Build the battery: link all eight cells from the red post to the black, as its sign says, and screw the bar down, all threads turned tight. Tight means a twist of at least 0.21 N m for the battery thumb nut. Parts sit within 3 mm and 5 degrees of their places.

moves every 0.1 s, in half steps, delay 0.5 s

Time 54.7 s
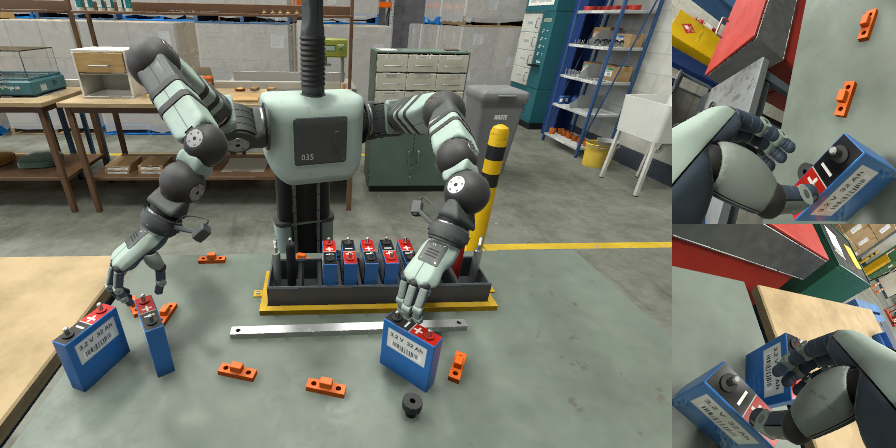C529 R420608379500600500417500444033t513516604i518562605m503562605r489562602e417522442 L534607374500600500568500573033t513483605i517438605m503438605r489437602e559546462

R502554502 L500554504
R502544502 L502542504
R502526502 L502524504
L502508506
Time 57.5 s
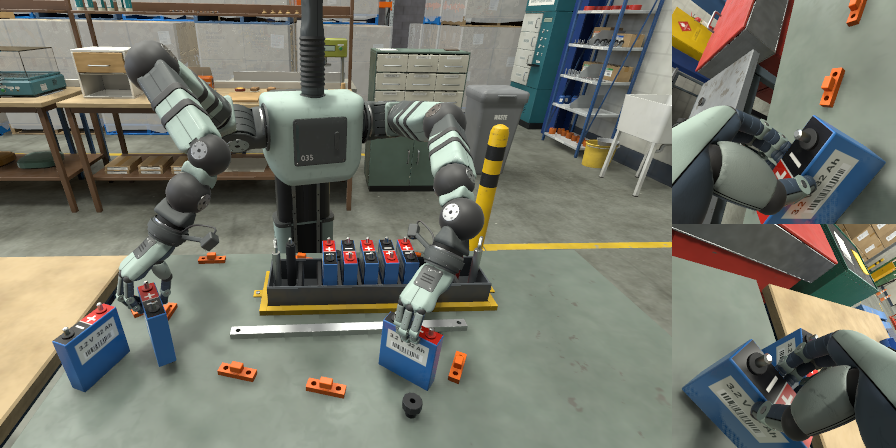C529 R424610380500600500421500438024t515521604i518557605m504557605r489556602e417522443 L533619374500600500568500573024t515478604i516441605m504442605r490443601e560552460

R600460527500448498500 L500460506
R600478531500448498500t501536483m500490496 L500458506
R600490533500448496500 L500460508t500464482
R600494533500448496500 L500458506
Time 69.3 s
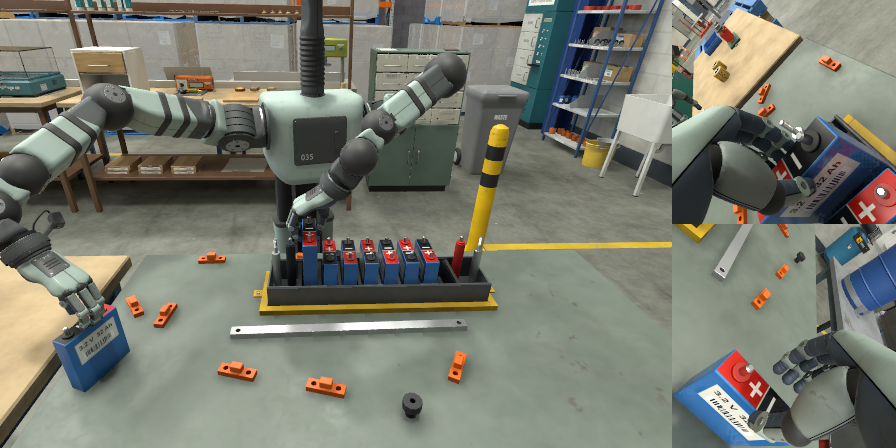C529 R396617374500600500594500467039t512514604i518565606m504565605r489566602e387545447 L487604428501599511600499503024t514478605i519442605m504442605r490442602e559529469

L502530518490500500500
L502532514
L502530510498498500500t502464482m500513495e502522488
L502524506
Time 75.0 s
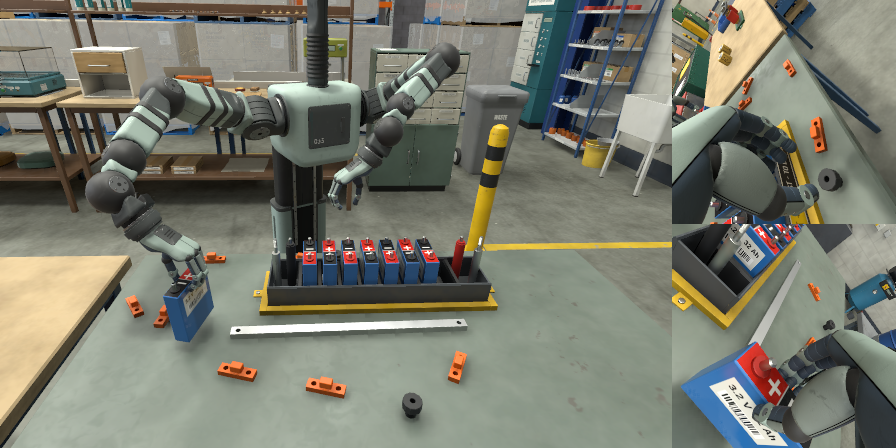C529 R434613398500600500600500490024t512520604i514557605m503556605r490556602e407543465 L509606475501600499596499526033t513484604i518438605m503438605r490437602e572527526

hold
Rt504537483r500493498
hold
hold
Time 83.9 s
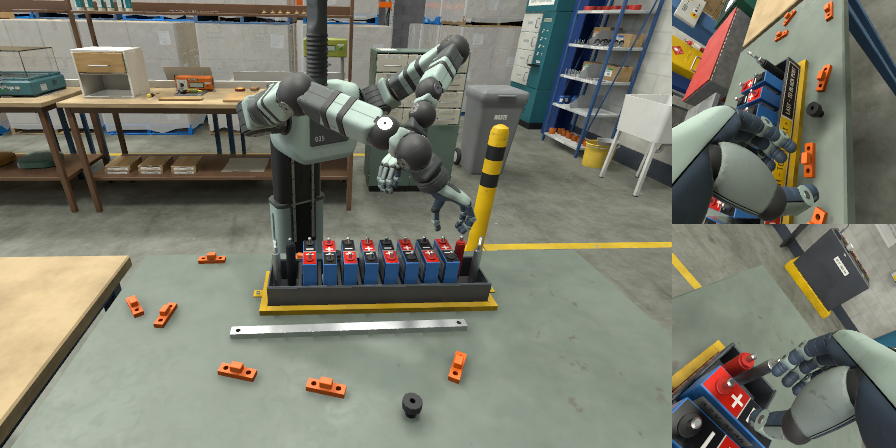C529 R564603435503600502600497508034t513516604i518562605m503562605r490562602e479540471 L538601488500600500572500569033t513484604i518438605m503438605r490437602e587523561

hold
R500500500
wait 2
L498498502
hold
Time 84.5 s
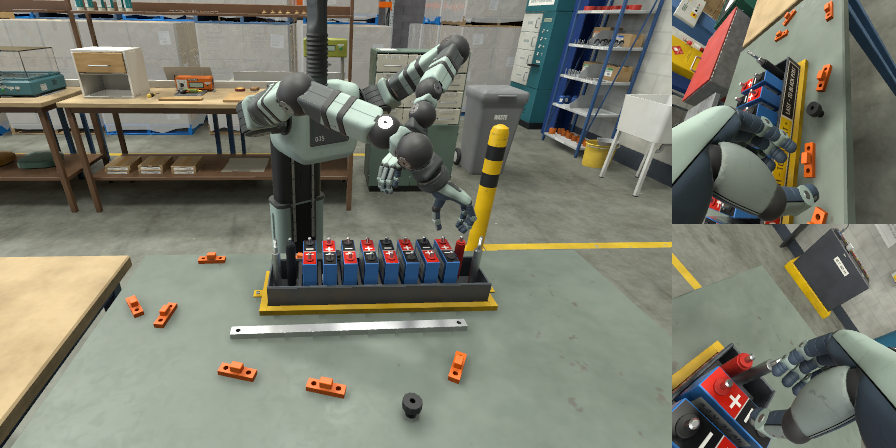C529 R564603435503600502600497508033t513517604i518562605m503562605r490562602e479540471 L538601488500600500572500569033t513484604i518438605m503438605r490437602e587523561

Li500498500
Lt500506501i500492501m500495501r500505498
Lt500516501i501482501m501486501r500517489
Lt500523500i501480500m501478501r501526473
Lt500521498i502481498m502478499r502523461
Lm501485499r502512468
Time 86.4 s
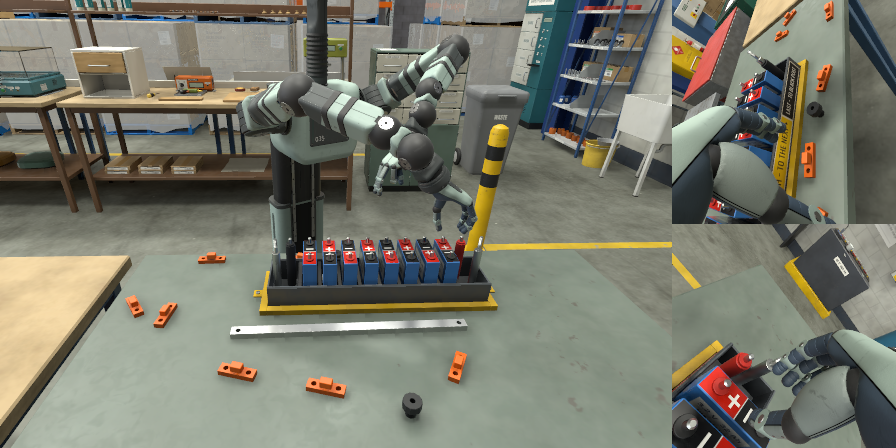C529 R565603435503600502600497508038t513514605i518566606m503564605r490560601e480540471 L538601488500600500572500569081t513510603i520411604m505411606r492466556e587523561

Rr500500496
hold
hold
hold
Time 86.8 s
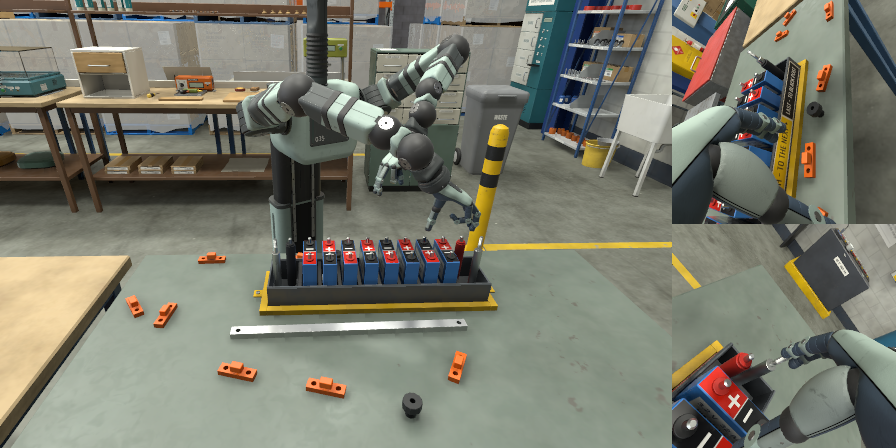C529 R565603435503600502600497508081t513491604i520588605m505588606r492534561e480540471 L538601488500600500572500569081t513510603i520411604m505411606r492466556e587523561

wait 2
R494498502i500499500m500499500 L498498500500498500500t500498501i500502501
R482494494500506500500t500503501i500493501m500496500 L496498494498492500500t500491502i500506501m500504500
R466492484498516500500t500507501i500490501m500493500 L492498484496482502500t500488501i500509501m500507500
R438490469500530500500t500510501i500489501m500490500 L486500466494468506500t500487501i500511500m500510500e496510478
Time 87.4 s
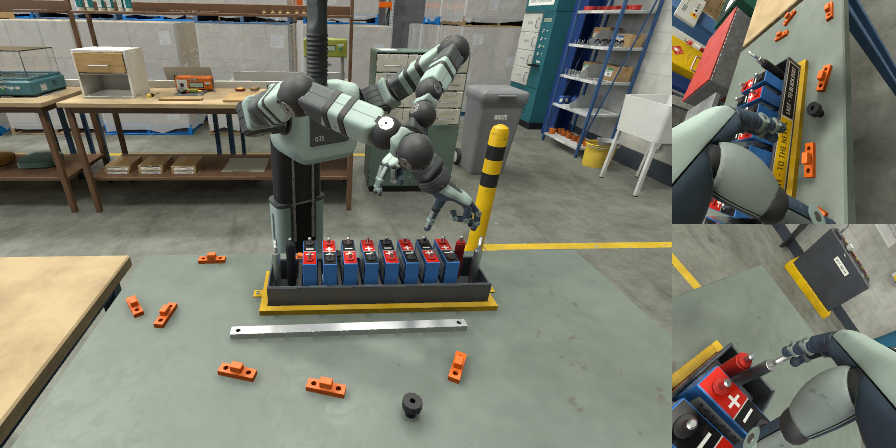C529 R565603435503600502600497508081t512490603i520589604m505590605r492534555e480540471 L538601488500600500572500569081t513510603i520411604m505411606r492466556e587523561

R412488453500542500500t500511500i500489500m500489500e430472483 L482500452492456506500t500490500m500511500e488508466
R397498443500548500500t500511500i500489500m500489500 L478498444490448506500t500490500i500507499m500511500e474500458
R393510439500552500500t500511500i500489500m500489500 L475498440488444506500t500490500i500507500m500511500e462496450
R393520439500552502500t500511500i500489500m500489500 L477498440486444504500t500489500i500510500m500511500
R395528441500552502500t500511500i500495500m500489500 L479498442486446502500t500490500i500511500m500511500
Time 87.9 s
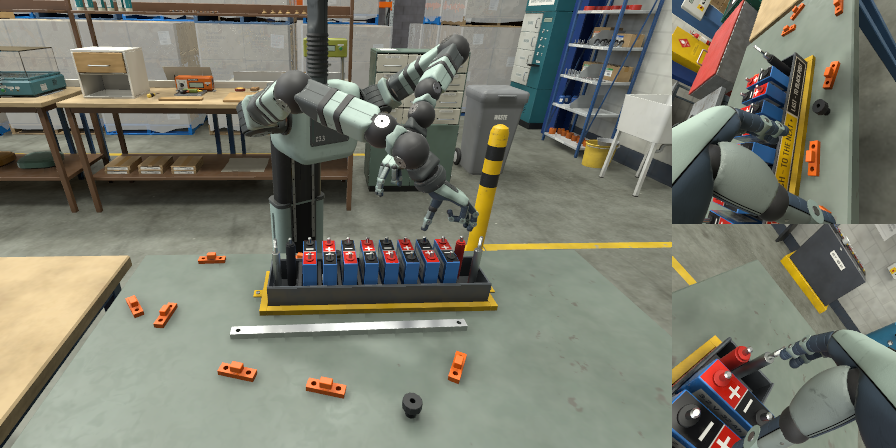C529 R561602433503600501600497502079t513492604i520582605m505586605r492534555e476538470 L537601486499600498567502574075t513503605i520417606m505414605r492466556e587522560

R397534443500552502500t500510500i500495500m500493500 L482498448488448502500t500501500i500502500m500502500
R397538443500552502500t500503500i500496500m500495500 L482500456488454502500t501490498i499505499m500506498r500500499
R397542441500552500500t500503500m500496500 L488516470492470500500t500499500i500502500m500502500
R397542441500552500500t500503499i500497499 L494536486496484500500t500497500i500505500m500505500
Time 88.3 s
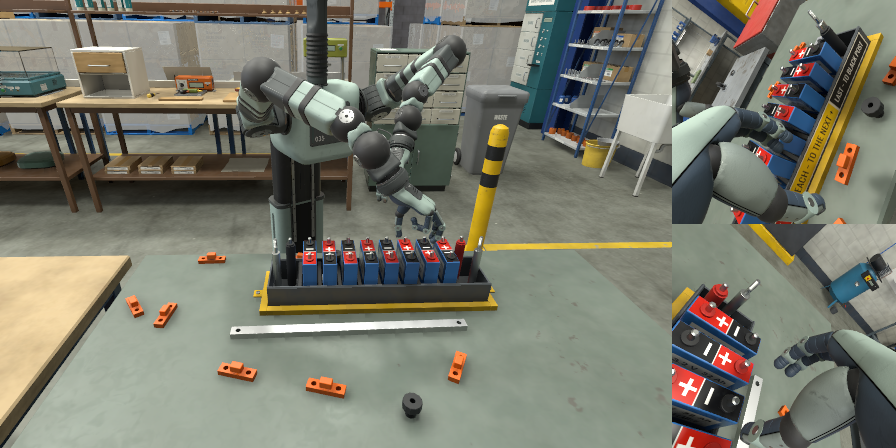C529 R538603419503600500593497462049t513508605i520567605m505571605r492534555e456531466 L532601472497599489530511595047t513489605i520429605m505429606r492466556e578522548

R399540443500554502500t501515497i499493498m500493498r500500498 L500564496498492500500t500492499i500504500m500504500
R399540443500554502500t500501500i499500500m501500500r500500501e482534486 L504588502t502477493i499511498m500511497r500500498
R399540441500552502500t500505499i500498500m500497499r500500499e486542484 L504596504t500499500i500501500m500501500r500500501
R399540441500552502500t500494501i500504501m500503501r500500501 L500590502t499508502m500498501
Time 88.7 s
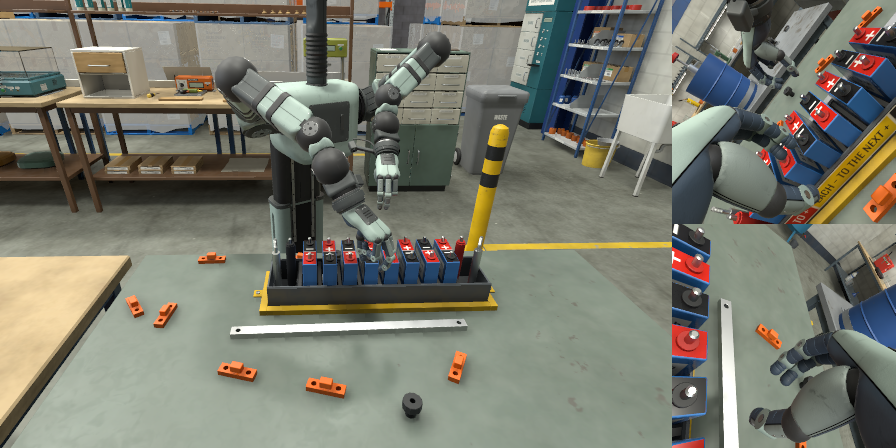C529 R517610407502600500574498433032t513517605i520561605m505562605r492534555e447532465 L529602461501598481497519598035t513484605i520436605m505436605r492466556e566520539

R397536441500552500500t500496501 L498566502t499514503
R397530443500552500500 L500540504
R406522449500548502500 L500516504t500503500
R420516455500542502500 L502502504
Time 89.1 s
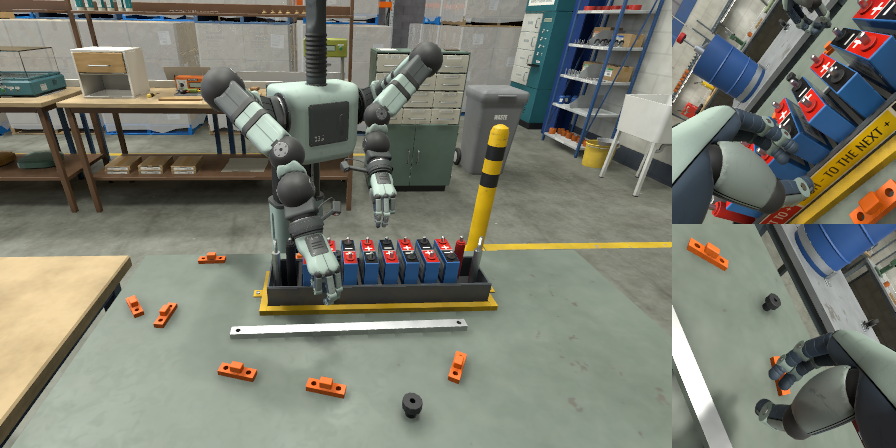C529 R494620393501600500540499409018t513525603i519556604m505557604r492534554e441538462 L528615459503598479489521597017t513472603i520443605m505443604r492466555e562528531

R446510470498530500500
R470504484498516500500
R486500496
R496496502500502500500 L500498504
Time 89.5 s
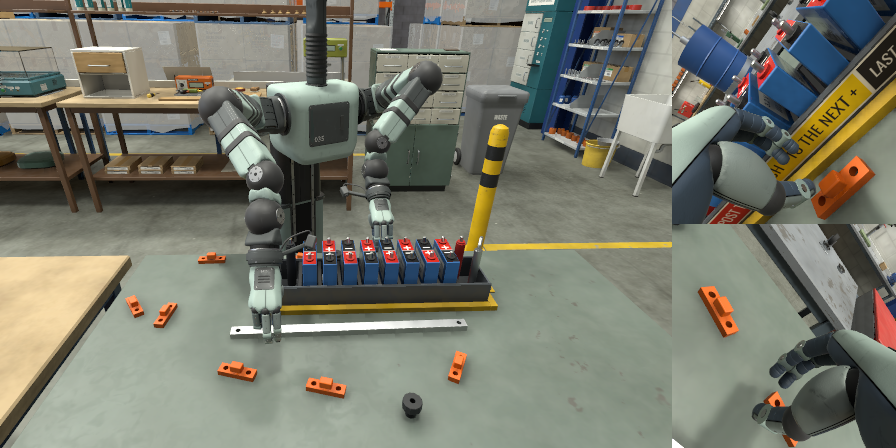C529 R469629377501600500497500400027t513520604i519559605m505559605r492534555e442549458 L528631459503598479489521597026t513480605i520441605m505441605r492466556e561538525

hold
hold
hold
hold
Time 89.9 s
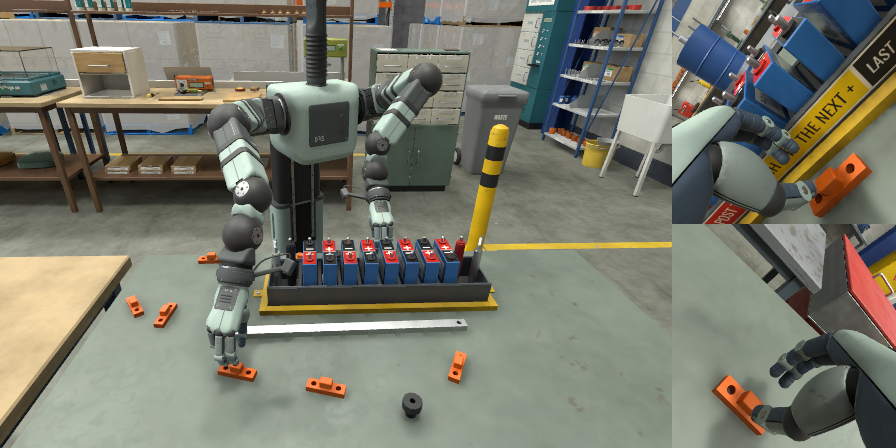C529 R458631371500600500478500402028t513519605i519560605m505559605r492534555e444554457 L528631459503598479489521597027t513481605i520441605m505441605r492466556e561538525

R502498506
L502498504
R502496506
hold
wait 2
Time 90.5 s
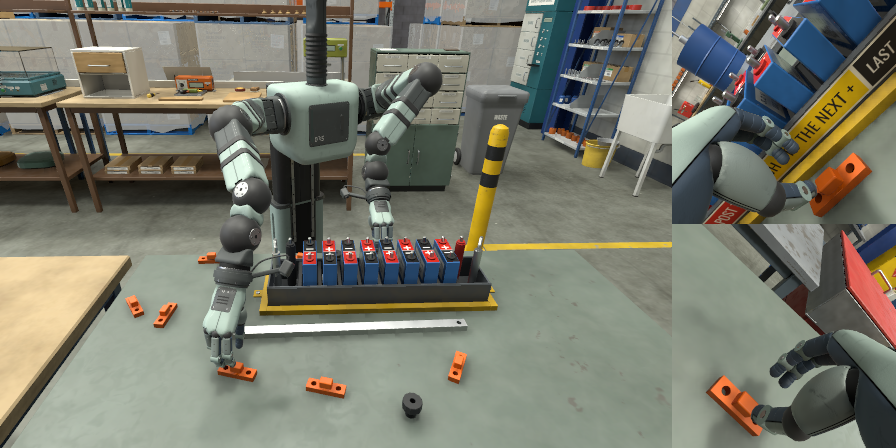C529 R458631370500600500477500403028t513519605i519560605m505559605r492534555e445555457 L528631459503598479489521597027t513481605i520441605m505441605r492466556e561538525

R498506508 L496508502
R496516510500498500500 L492518504500502500500e502522492
R498528506 L494528504
R500536504 L498534502
R502530504 L500530502
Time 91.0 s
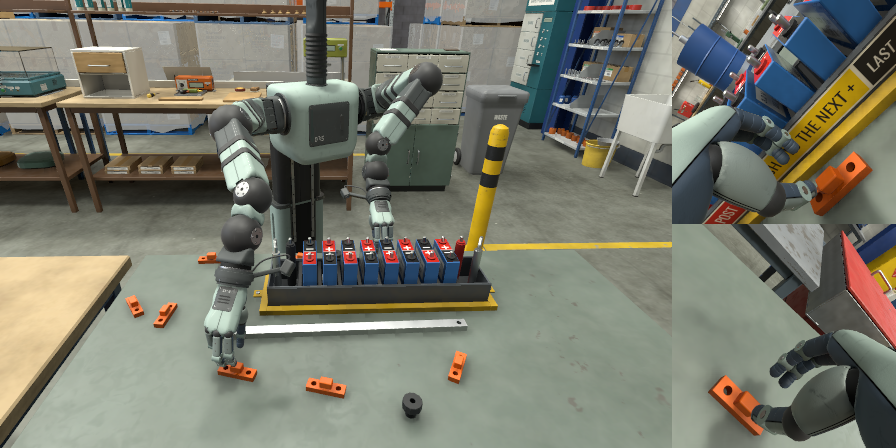C529 R458631370500600500477500403028t513519605i519560605m505559605r492534555e445554457 L529631459503598479489521597027t513481605i520441605m505441605r492466556e561538525

R500518504 L500518504
R500506504
L500500504
hold
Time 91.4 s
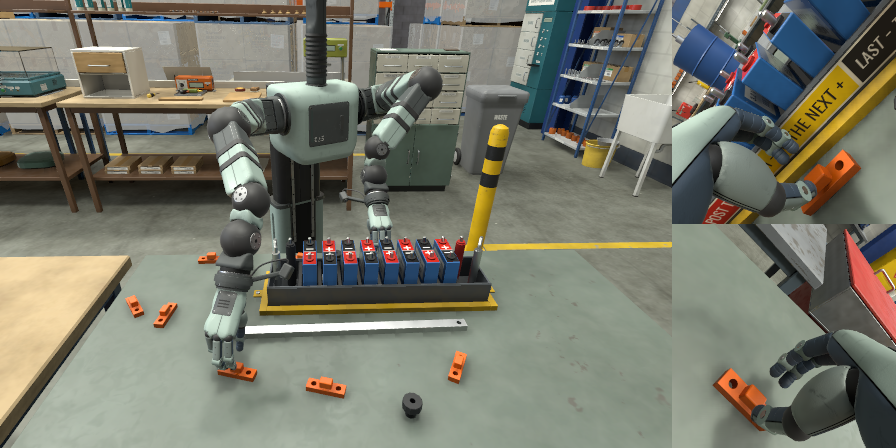C529 R457635371500600500478500402028t513519605i519560605m505559605r492534555e444556457 L527635459503598479490521597027t513481605i520441605m505441605r492466556e561542524

R500498506
hold
hold
Rt500503500i500499500m500499500 Lt500498500i500501500m500502500
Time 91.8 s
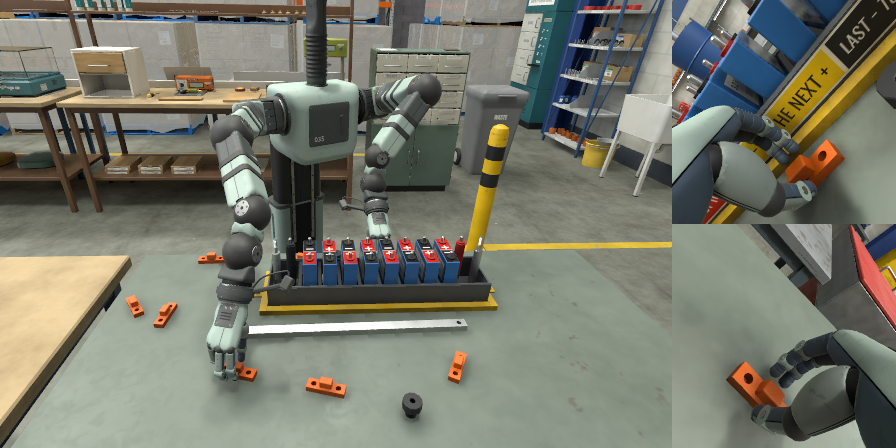C529 R457640371500600500478500402028t513519605i519560605m505559605r492534555e445560457 L527639459503598479490521597027t513481605i520441605m505441605r492466556e561545522

Rt500506500i500495500m500495500 Lt500494500i500505500m500505500
Rt500506500
Rt500505500i500495500m500495500 Lt500495500i500505500m500505500
Rt500505500i500495500m500495500 Lt500495500i500505500m500505500
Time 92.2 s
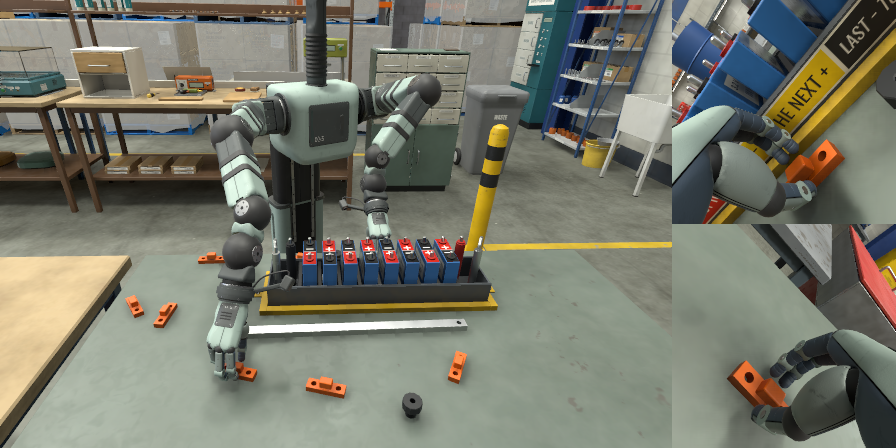C529 R458641371500600500478500402028t513519605i519560605m505559605r492534555e445560457 L527640459503598479490521597027t513481605i520441605m505441605r492466556e561545522

Rt500504500i500495500m500495500 Lt500496500i500505500m500505500
Rt500505500i500495500m500495500 Lt500495500i500505500m500505500
Rt500501500i500499500m500499500 Lt500497499i500501499m500502499
Rt501508497i500497498m500497498r500500499 Lt501490497i499504499m500504498r500500498
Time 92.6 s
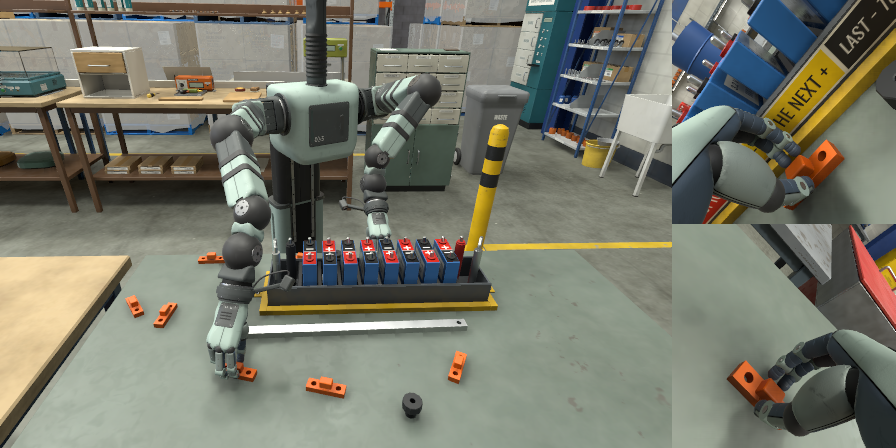C529 R457640371500600500478500402018t513525605i519555605m505555605r492534555e445560457 L527639459503598479490521597018t513476605i520445605m505445605r492466556e561545522

R500498504t501515495i499495498m500495497r500500497 Lt501484494i499506497m500506496
R500496504t502518493i499492497m500492496 L500496502t502482493i499508497m500508496r500500497
R500484504 L500482504i499509497m499509496
R502468508i499491497r500500498 L500462504t501483494r500500498
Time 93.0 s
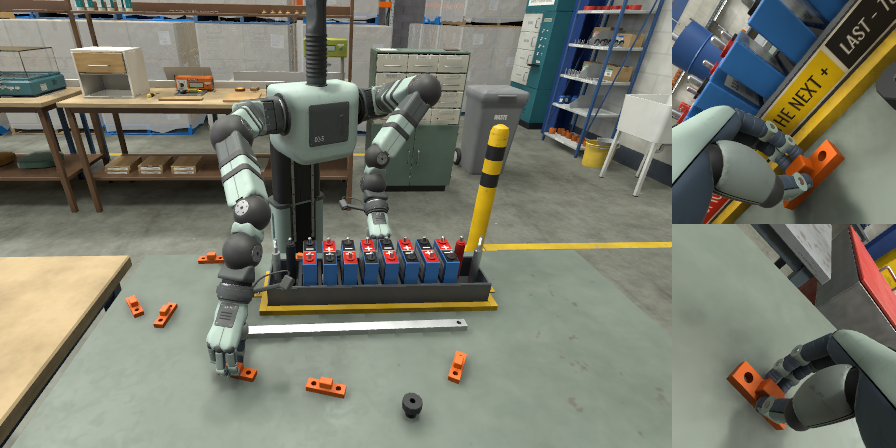C529 R457640371500600500478500402011t513527605i520551606m505551606r492534555e445560457 L527639459503598479490521597012t513473605i520449606m505449606r492466556e561545522

R508444520498498502500t501516494r500500498 L500436504r500500498
R518422534498496502500r500500498 L502414504r500500498
R534412556500492500500 L506402500
R549410574500490500500r500500498 L514400492m500508497r500500498
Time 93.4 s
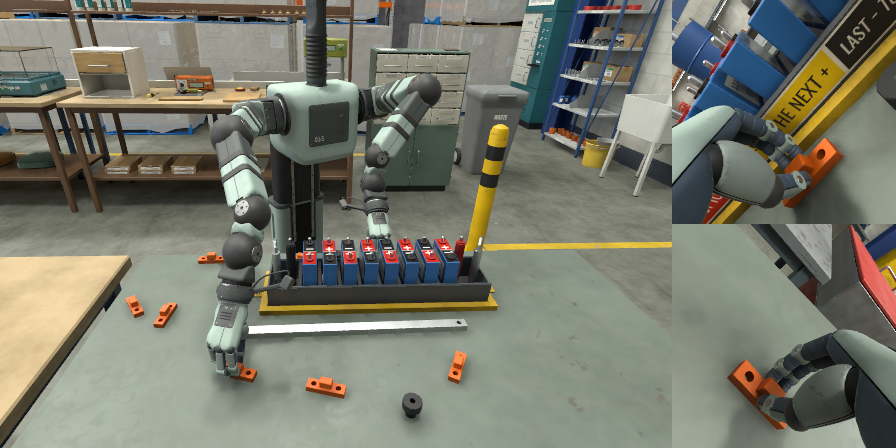C529 R458640371500600500478500402009t513529604i520551605m506551605r492534553e445560457 L527639459503598479490521597009t513471604i520450605m506450605r492466553e561545522

R557412584500488500500e474432528 L536400474500504500500e526460540
R563412587502486500500e480438530 L558406453500506500500
R565416589502486500500r500501498 L573430441500506500500i498508497r500499498
R565424589500488502500 L575456437500506500500
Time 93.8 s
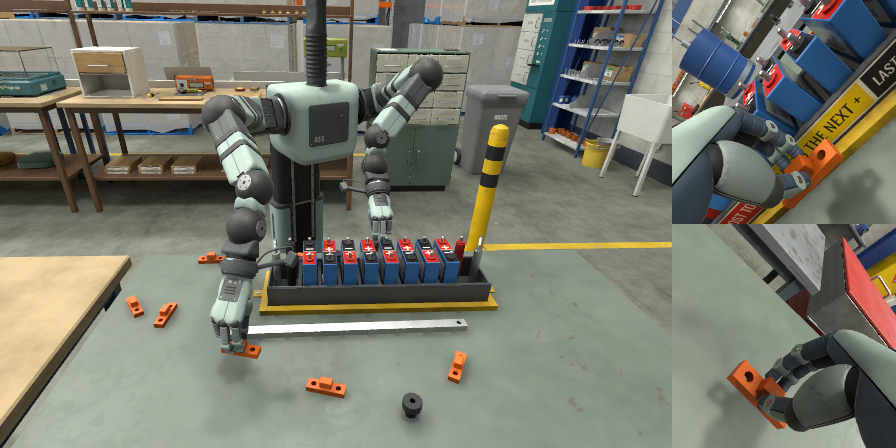C529 R462625378500600500481500402009t513529604i520551605m506551605r492534550e439545460 L528621458503598479490521597009t513472604i520450605m505450605r492466551e562532529

R563446587500488502500 L560492451500504500500
R561470587502486500500 L538520472498504500500
R555496582502488500500t502516494r500501499 L518522488r499499499
R549514570502490500500 L504512498
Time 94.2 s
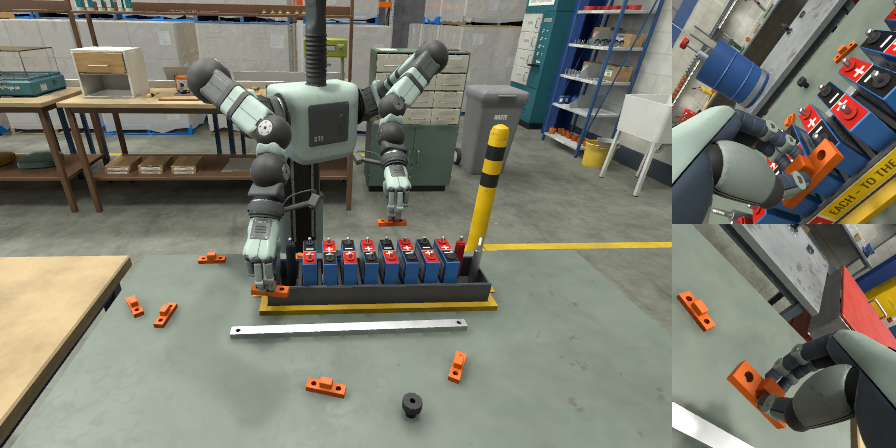C529 R473608394500600499490500400009t513529604i520551605m506551605r492534549e434533465 L537603451502598479493521598009t513472604i520450605m505450605r492466549e566525535

R534526550500492500500
R520530530
R508522514 L500500504
R502510504502498500500
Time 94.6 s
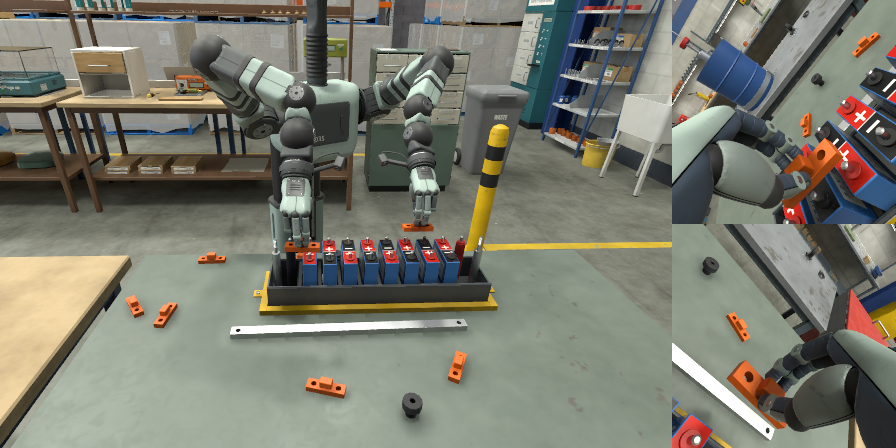C529 R487598413500600499500499400009t513529604i520551605m506551605r492535547e435522472 L548603441501598479496521598009t513472604i520450605m505450605r492465548e570529535

hold
hold
hold
hold
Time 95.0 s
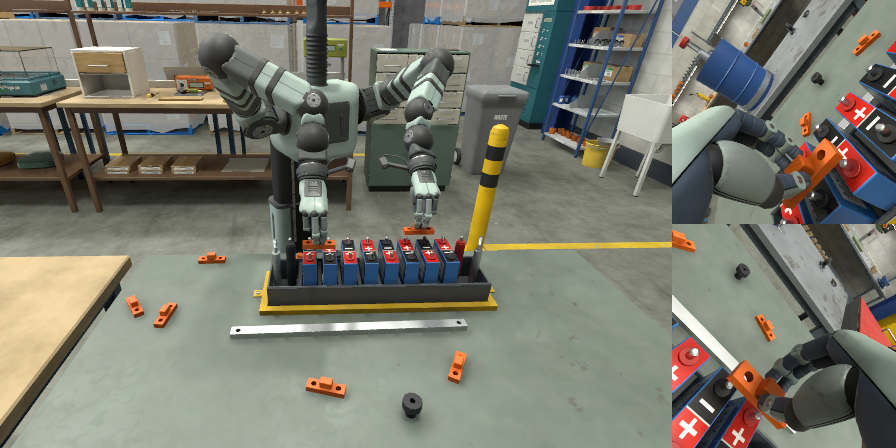C529 R493604422500600499505499400009t513529604i520551605m506551605r492536547e439521472 L548604441501598479496521598009t513472604i520450605m505450605r491464547e570530534

hold
hold
R500498502
hold
hold
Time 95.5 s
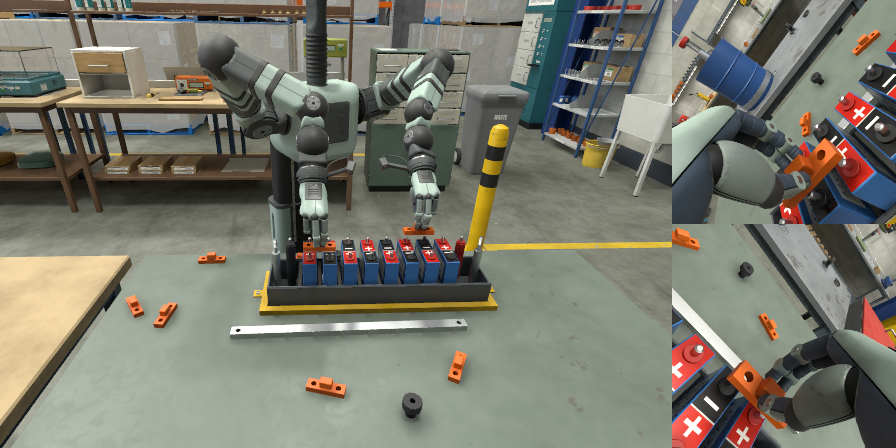C529 R493605422500600500505500400009t513529604i520551605m506551605r492536547e439522471 L548604441501598479496521598009t513472604i520450605m505450605r491464547e571530535

R500508506498500498500 L496500502508502502500
R500516508e502514490 L492504502516502502500
R500514506498500500500e504514490 L492506502
R500512502 L498508502504500500500
R500512502 L500510504
R500512504 L502510506
R500510504 L502512504
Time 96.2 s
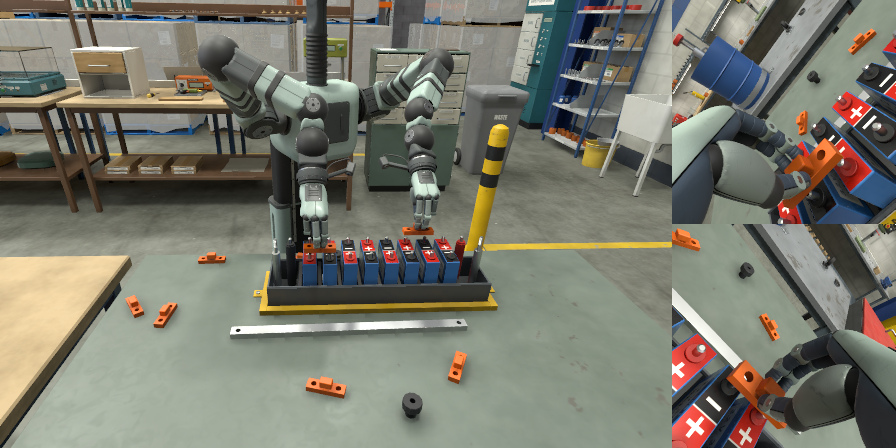C529 R493606422500600500505500400009t513529604i520551605m506551605r492536547e439522471 L548604441500599483497517599009t513472604i520450605m505450605r491464547e570530534

R500508502 L500512504
L500510504
R500500504 L500508502
L500504502
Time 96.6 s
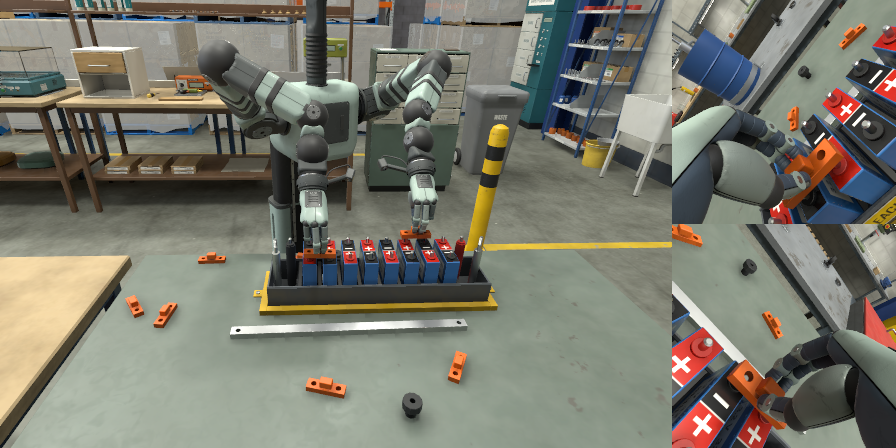C529 R493609422500600499505499400009t513529604i520551605m506551605r492536547e440524470 L547607441500599487497513599009t513472604i520450605m505450605r491464547e568531532

hold
hold
Rt501508498i499496499m499496499 Lt501491497i499504498m500504498
Rt500499500i500499500m500499500 L500500502500502500500t500499500i500501500m500501500
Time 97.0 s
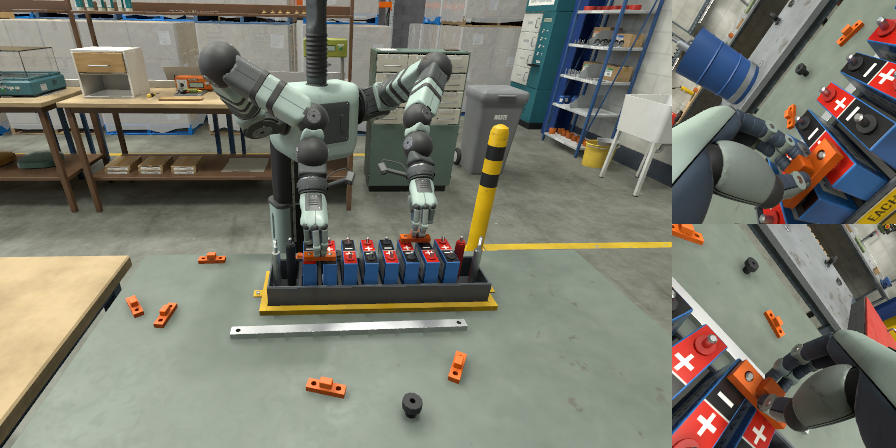C529 R493611422500600499505499400009t513529604i520551605m506551605r492536547e440525469 L547610441500599487497513599009t513472604i520450605m505450605r491464547e569533532

Ri500501500m500501500 Lt500501500i500499500m500499500
L502498504
Rt500500499i500501500m500501500 Lt500500499i500499500m500499500
R500496502t500499500i500502500m500502500 L500496502t500501500i500499500m500499500
R500484504t500495500i500506500m500505500 L500480502t500505500i500495500m500495500
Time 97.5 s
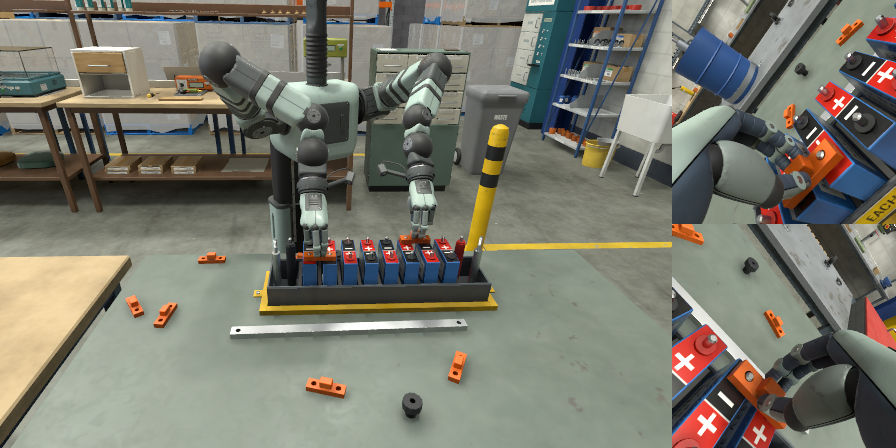C529 R493611422500600499505499400009t513529604i520551605m506551605r492536547e440525469 L547610441500599487497513599009t513472604i520450605m505450605r491464547e569533531

R500468504t500492500i500507500m500507500r500499504 L500460506t500508500i500492500m500492500r500501504
R494448504500498500500t500494500i500505500r500498505 L504444518500504500500t500506500i500494500
R486436502500494500500r500498506 L510444532504510500500t500503500r500501504
R462452498500480500500r500499505 L525488562510522500500r500501505e544490540
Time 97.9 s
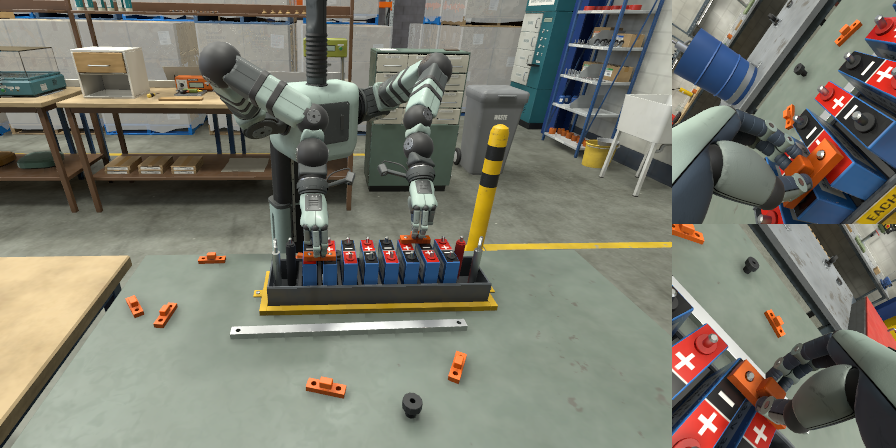C529 R493611422500600499505499400013t513527604i520552605m506552605r492536547e440525469 L547610441500599487498513599013t513474605i520448605m505449606r491464547e569533532

R436478493500468500500r500500504 L535544588514534498500e566512543
R414504487500456500500 L535582590514536498500
R398524483500448500500 L531598576512532498500r501500502
R390542483500444500500e366604525 L518602550508520498500
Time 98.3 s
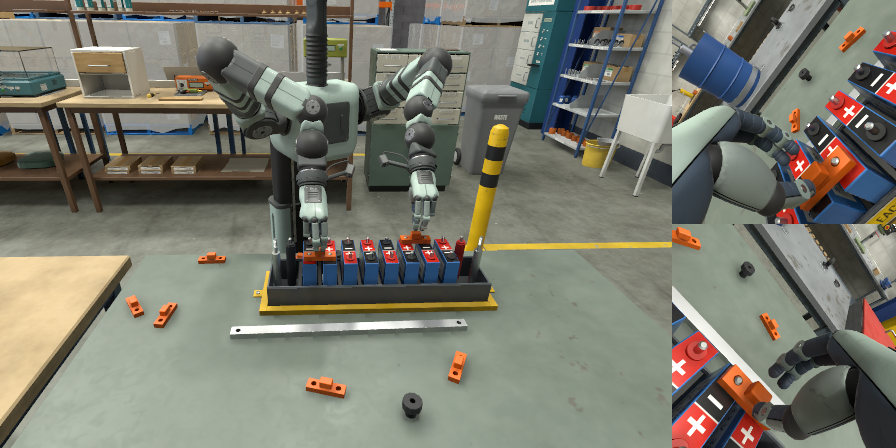C529 R493605422500600499506499400026t513521604i520559605m506558605r492534550e438522471 L547603442500599487499513599026t512480604i520442605m505442606r491465550e569528535

R390552483500442502500e388630525 L506596524504508498500
R392558485500442502500e420638523 L502572508
R392560485500444502500e448614522 L502542502
R392560487500444502500 L504518502500500500500
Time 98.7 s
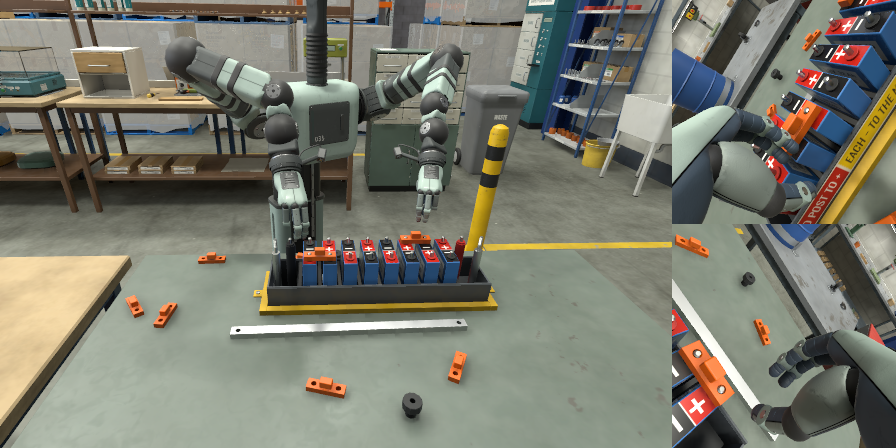C529 R480599420501600499528499404027t513520604i520559605m506559605r492534555e416526475 L554609458499600496521504598028t512481605i520441605m505440606r491466554e581529544

R392558487500442502500
R392556485498442502500
R392554483498444502500 L500498504
R402544485498450500500
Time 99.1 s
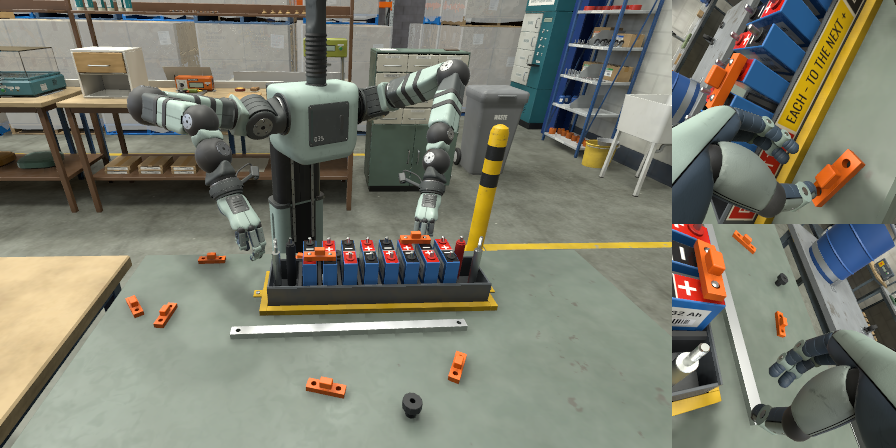C529 R456610415501600500566499425027t513520604i520559605m506559605r492534555e391553481 L556629465500600500530500595028t512481605i520441605m505440606r492466556e585539542

R420532489498458500500
R448518494498472502500
R474506500500486502500
R490498504500494500500
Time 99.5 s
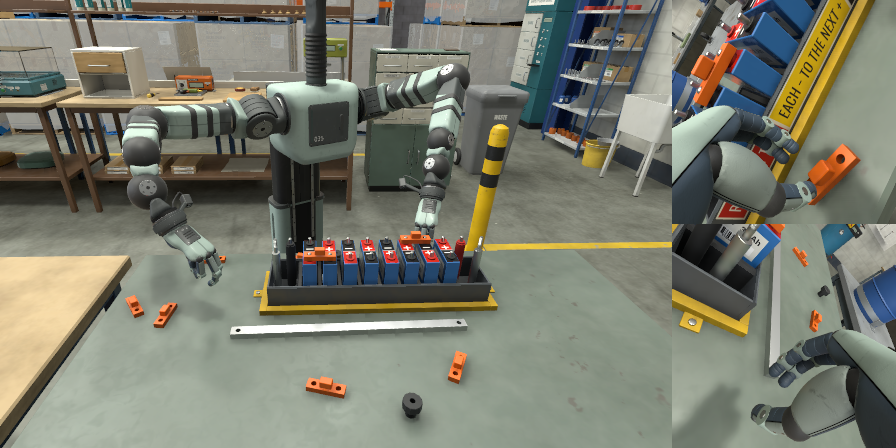C529 R431623411501600501591500459027t513520604i520559605m506559605r492534555e389560481 L557632465500600500530500595028t512481605i520441605m505440606r492466556e586540542

hold
hold
hold
R498506506 L498508502
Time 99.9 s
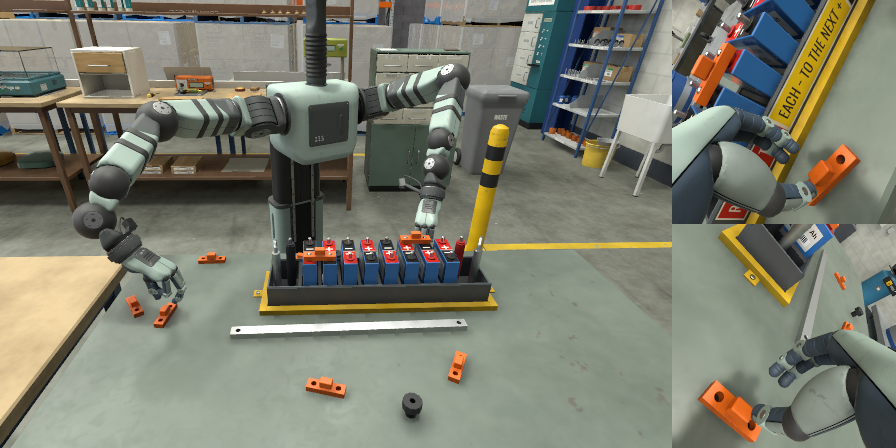C529 R414632408500600500599500489027t513520604i520559605m506559605r492534555e400556472 L556632465500600500530500595028t512481605i520441605m505440606r492466556e586540542

R496516510 L494516502500498500500
R498528510 L496528504
R500534506 L500534504
R500526504 L502528502
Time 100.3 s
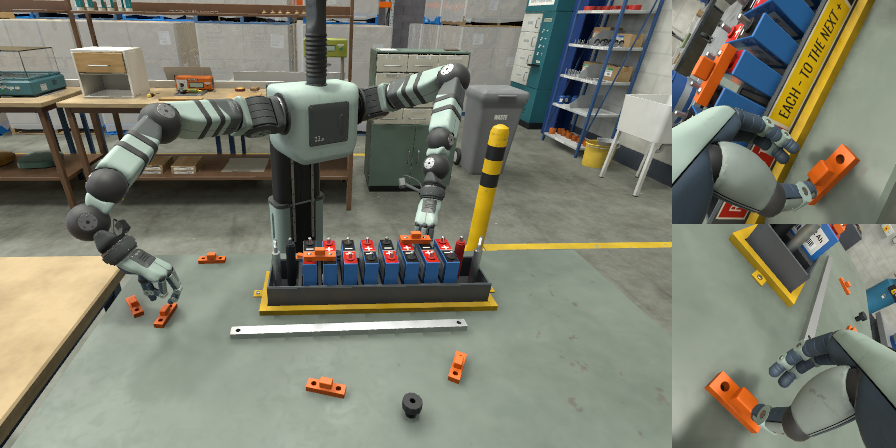C529 R412632408500600500600500492027t513520604i520559605m506559605r492534555e401557471 L556631465500600500530500595028t512481605i520441605m505440606r492466556e586540542

R502514504 L502516502
R502506504 L500506504
L500500504
R500496504
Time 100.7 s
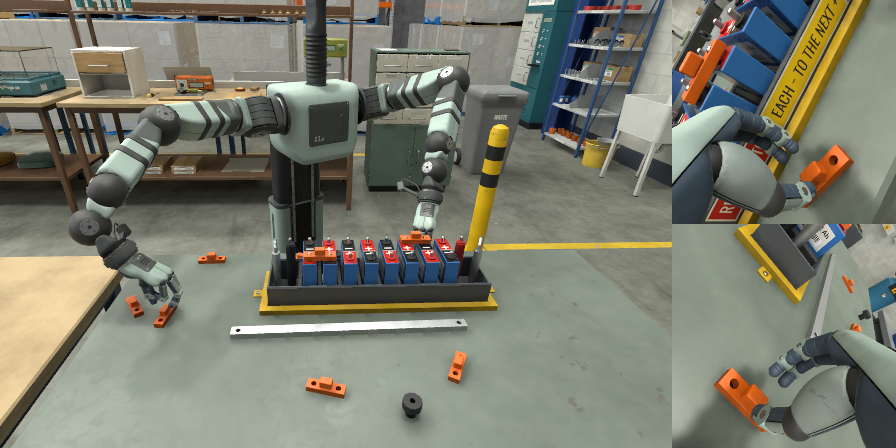C529 R412636408500600500600500492027t513520604i520559605m506559605r492534555e401559471 L556635465500600500529500596028t512481605i520441605m505440606r492466556e585542540

hold
hold
hold
R500496506
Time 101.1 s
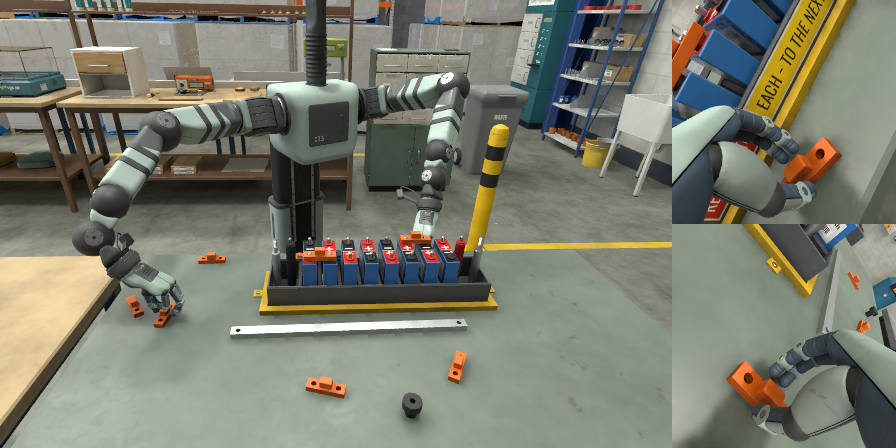C529 R412641408500600500600500492027t513520604i520559605m506559605r492534555e401562471 L556640465500600500529500596028t512481605i520441605m505440606r492466556e585545539

hold
hold
R502496504
hold
hold
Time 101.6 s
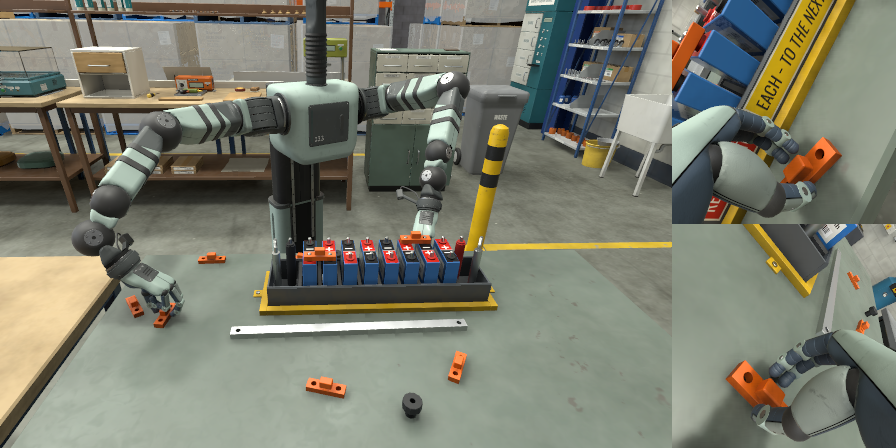C529 R412640408500600500600500492027t513520604i520559605m506559605r492534555e401562471 L556640465500600500529500596028t512481605i520441605m505440606r492466556e585545539

Rt500503500i500497500m499496500 Lt500496500i500503500m500504500
Rt500505500i500495500m499495500 Lt500495500i500505500m500506500
Rm500495500 Lt500495500
Rt499504500i500495500m500495500 Lt500495500i500505500m500506500
Rt499504500i500495500m500495500 Lt500496500i500505500m500506500
Ri500495500m500495500 Lt500496500i500505500m500506500
Rt500504500i500495500m500495500 Lt500495500i500505500m500506499
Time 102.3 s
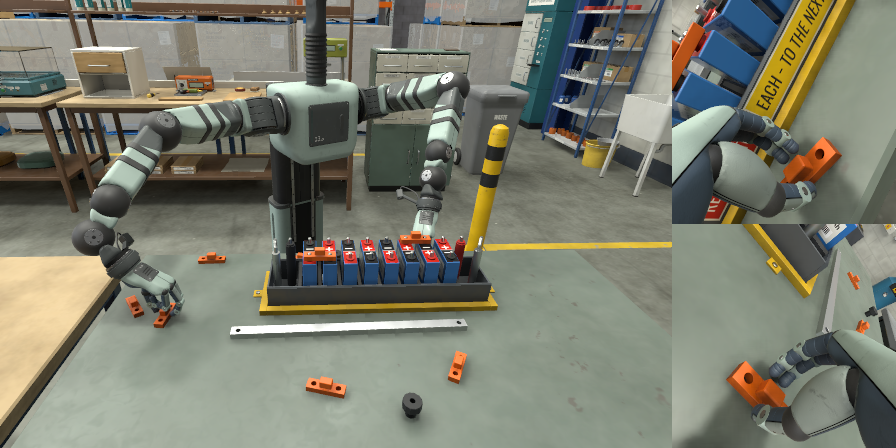C529 R411640408500600500600500492026t513520604i520559605m506559605r492534555e401561471 L556640465500600500529500596026t512480605i520442605m505441606r492466556e585545539

Rt500499500m500499500 Lt500499500i500502500m500502499
Rt501507498i499497499m500497498 Lt501492498i499503499m500504498r500500499
Rt502514496i498495498m500495497r500500498 Lt501485495i499505498m500506497r500500497
Rt502519493i498494497m499493496 Lt502481493i499507497m500509496
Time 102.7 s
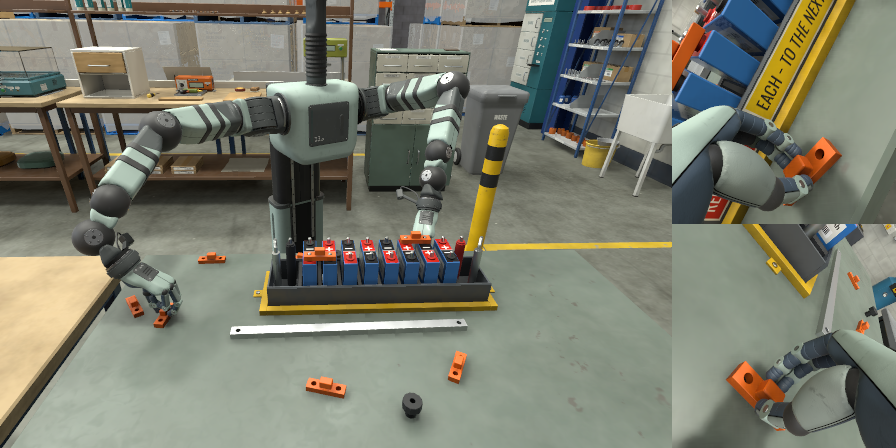C529 R411640408500600500600500492014t513525604i520552605m505552605r492534555e401561471 L556640465500600500529500596014t513474605i520448605m505448606r492466556e585545539

Rt502517494i498493497r500500497
R502490506500502500500t502517494i499491497m499492497 L500490502i498509497m499510496r500500498
R504478506r500500498 L500474502m499510495r500500498
R514458510500508500500r500500498 L500448504m499511495r500500498
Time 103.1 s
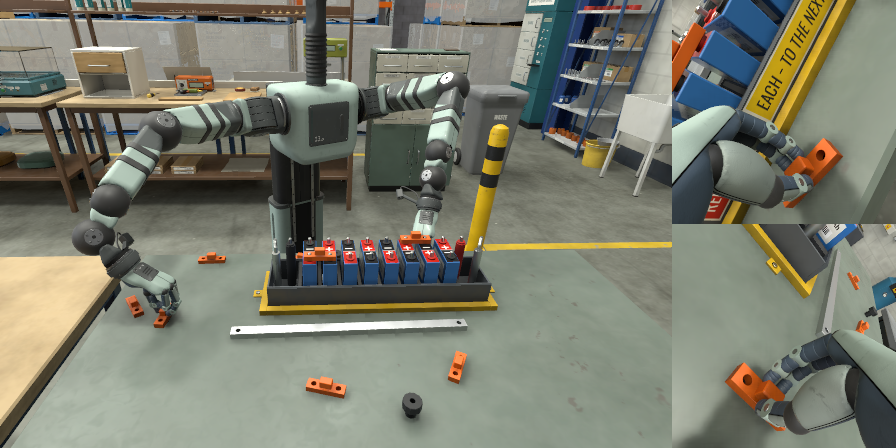C529 R412640409500600500600500492012t512525605i521549606m505550605r492534555e401561471 L556640465500600500529500596011t513474605i520450606m505451606r492466556e585545539

R532436518500518500500e470474528 L500424506r500500498e500458522
R552424528500532500500t501516494r500500498e448496546 L500408502
R572420537500542500500 L500402494500498500500t501482494i499509497m499510496r500500498
R584416541502546500500r500501498 L502402474500492500500
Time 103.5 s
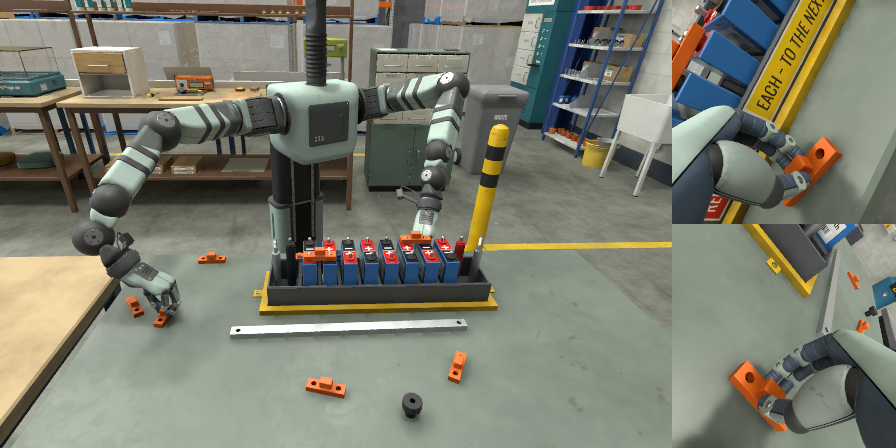C529 R412639409500600500600500491009t513528604i520550605m505550605r492534552e400560471 L556638465500600500529500596009t513472604i520450605m506451606r492466552e585544539

R588414541502550500500 L505404442500486500500
R592414539500556502500e486522518 L509408412500480500500i499508497r499499498e468486482
R594416539500558502500r500501499 L511422394500474500500e429504439
R596420541500556500500 L513450388502472500500
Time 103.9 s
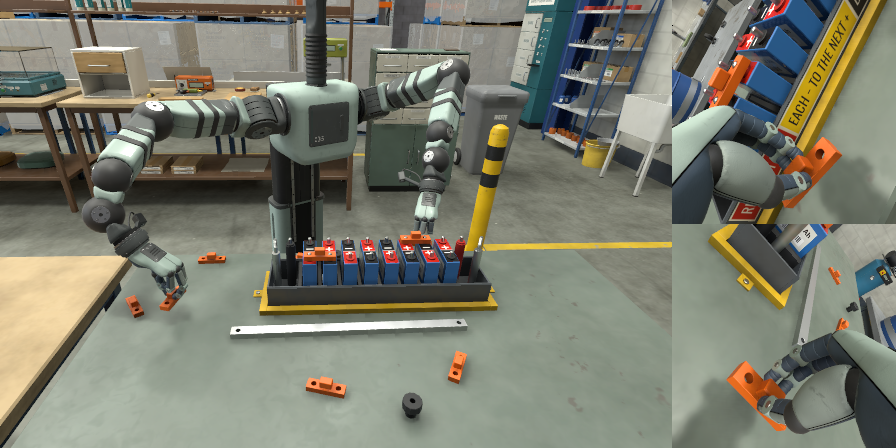C529 R419628411500600500597500477009t513528604i521549606m505550605r492534550e393558478 L556624465500600500529500596009t513472605i519451605m506451606r492466550e585536544

R596428541500556498500e530424470 L509486392500472500500
R594448543500556498500e548402464 L505518414498478500500r500499500
R598472543500556498500 L506536444498486498500
R594490541500556498500 L506534472496492498500
